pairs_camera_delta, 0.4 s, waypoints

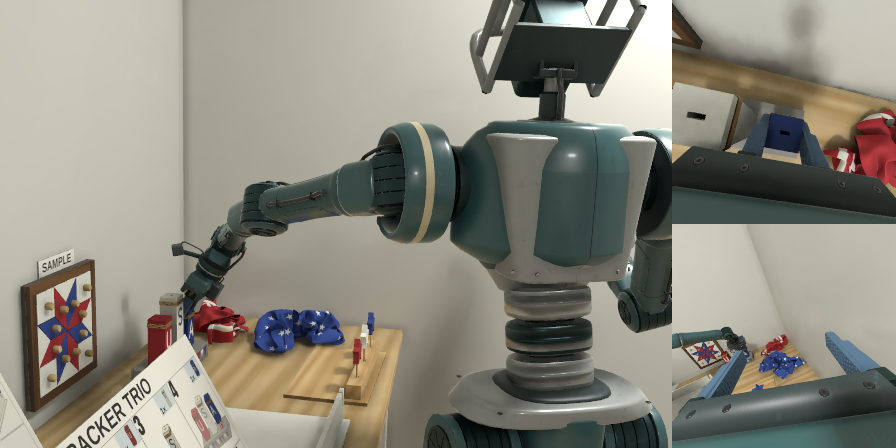R 352 -52 1676, -91 -3 42, 42 -4 91, 110. L -347 206 1600, -54 81 22, 16 -15 98, 38. Base. Camera 582, 3 -99 -17

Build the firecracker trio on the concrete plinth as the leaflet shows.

R: position x=+0 y=+0 z=+0 | L: position x=+0 y=+10 z=+2 rotation rx=-0.1 ry=+0.0 rz=-0.1 grip=-9 | base forward=+0 left=+0 turn_left=+0.0
